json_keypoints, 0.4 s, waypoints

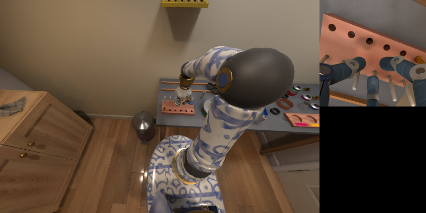R 413 -10 113, 2 -1 -100, 27 96 -1, 23, tips 0 -20 147, 17 10 147, -17 10 147. Base. Camera 11 147 672, 56 -3 -83, -5 -100 0
{"arm": {"points": [411.1, -8.4, 233.0, 407.5, -30.9, 113.2, 419.0, 10.8, 112.8], "thumb": [0.0, -19.7, 147.0], "index": [16.8, 9.9, 146.5], "middle": [-16.9, 10.2, 147.0]}, "base": [0.0, 0.0, 0.000]}

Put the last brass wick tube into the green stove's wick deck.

{"arm": {"points": [410.1, 83.0, 211.3, 406.8, 61.5, 91.3, 415.9, 103.6, 91.3], "index": [16.5, 9.7, 147.0], "middle": [-16.7, 10.2, 147.2]}, "base": [-0.1, 0.2, 0.000]}
